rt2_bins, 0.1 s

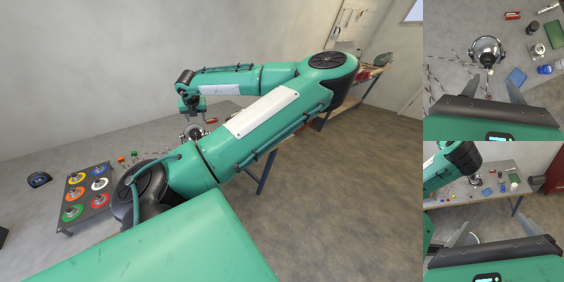R 524 -9 500, 5 77 -63, 99 3 11, 110. L 313 636 282, 24 38 -89, 90 -43 6, 62. Camera 97 76 617, 37 69 -62, 88 -48 0

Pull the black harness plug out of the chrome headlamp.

0 128 128 128 128 128 128 0 131 134 114 127 133 138 118
